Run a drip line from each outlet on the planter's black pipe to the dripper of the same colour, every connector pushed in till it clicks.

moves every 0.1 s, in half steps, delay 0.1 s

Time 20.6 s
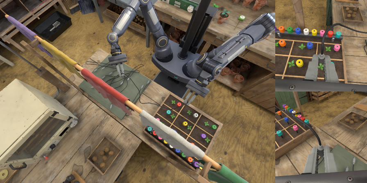C567 R461678351521549415403501476011e494626461 L557679304454563438420500560011e644622386

R523512488 L481508490504502499500
R544528469 L456516473504506501500
R563542456501502502500 L432522456504508501500
R574548451499504504500 L409522441501510502500
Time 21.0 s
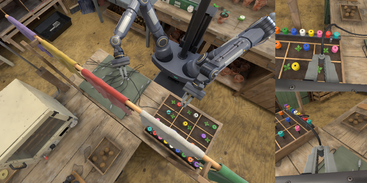C567 R468683346522548415403501476011e493626459 L550682300452565441421499562011e641621380

R573546453499504504500 L396522433497512503500
R554534466500500500500 L390522429493512505500
R536520481 L387526427491512505500
R517506494501498497500 L391538431489510506500
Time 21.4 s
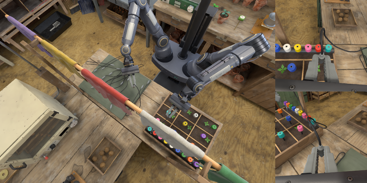C567 R481692337520549415403500477011e488628455 L525688284446563444428499569011e622625352

R506500500 L401552437491508503500
L423566451496506501500
L448570466501504497500
L472556480503502497500
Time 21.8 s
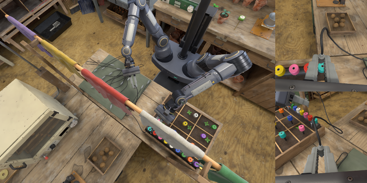C567 R481692337521549415403501477011e488628454 L508702273443561445431500572011e605633338

L489532493
L500512500502500499500
hold
hold
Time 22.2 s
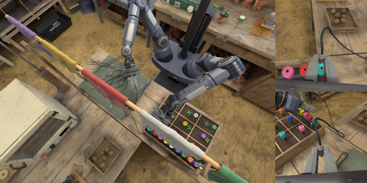C567 R482692337521549415403501477011e488628454 L506706272444563446431500573011e602636335

hold
hold
hold
R501498502
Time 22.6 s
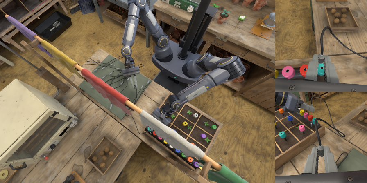C567 R481692337521549415403501477011e488628454 L506706272444563446431500572011e602636335

hold
hold
hold
hold
L499518504
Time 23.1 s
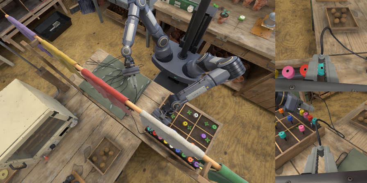C567 R481692337521549415403501477011e488628454 L506706272444563446431500572011e602636335

L496536508502500499500
L494540508
L499530504501500497500
L501524504
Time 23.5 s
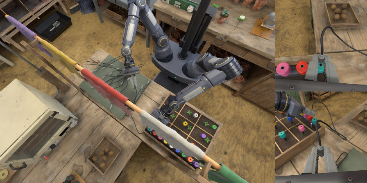C567 R481692337521549415403501477011e488628454 L505714273444564447431500573011e598637335

L501522504
L501522502
L501526502
L501532502
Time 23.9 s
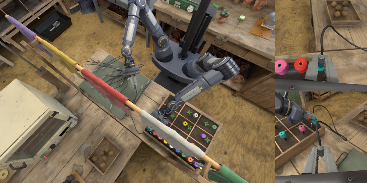C567 R482692337521549415403501477011e488628454 L505717273444563446431500573011e596637336

L501538502
L503538501
L503528503e487506498
L503516503
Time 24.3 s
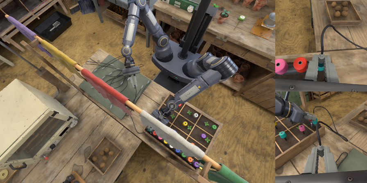C567 R481692337521549415403501477011e488628454 L505718273443562446431500573011e594637336

L503504503
L503500503
hold
hold
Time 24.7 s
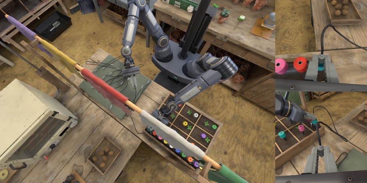C567 R481692336521549415403501477011e488629454 L505718273444564447431500573011e594637336

hold
L501500504500500500510
L501500504500500500509
hold
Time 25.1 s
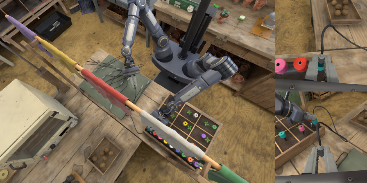C567 R481692337521549415403501477011e488628454 L505718273444564447431500573011e594637336

hold
hold
hold
L504498501
L508492506
